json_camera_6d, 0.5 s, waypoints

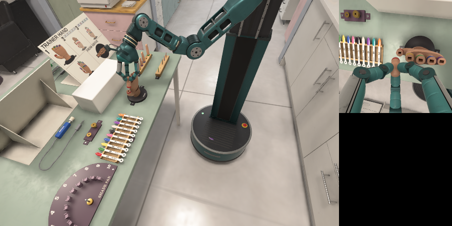R -196 -168 797, -15 72 68, 67 -43 61, 9, tips 0 -13 152, 11 6 153, -11 6 152. Base. Camera 1556, -7 -61 -79
{"arm": {"position": [-0.196, -0.168, 0.797], "rotation": [-0.729, -0.543, 0.417, 0.668, -0.432, 0.605], "gripper": 0.009, "thumb": [0.000, -0.013, 0.152], "index": [0.011, 0.006, 0.153], "middle": [-0.011, 0.006, 0.152]}, "base": [0.000, 0.000, 0.000]}

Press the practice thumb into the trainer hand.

{"arm": {"position": [-0.220, -0.167, 0.797], "rotation": [-0.678, -0.508, 0.531, 0.726, -0.577, 0.375], "gripper": 0.000, "thumb": [0.000, 0.004, 0.144], "index": [-0.010, -0.006, 0.139], "middle": [0.008, -0.006, 0.139]}, "base": [0.000, 0.000, 0.000]}
